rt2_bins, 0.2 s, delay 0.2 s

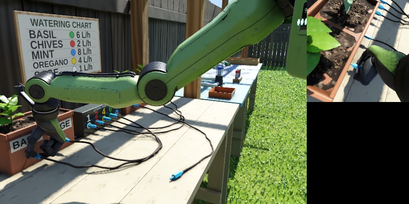R 657 -319 32, 45 32 -83, -46 -72 -52, 1, tips 18 36 105, 19 58 107, 6 45 62, -11 43 55. Base. Camera 403 329 370, -12 -96 -26, -99 12 0

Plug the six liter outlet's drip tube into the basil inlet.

0 130 127 128 128 128 128 255 128 129 127 128 127 127 128 128 128 128 128 128 128 128 128
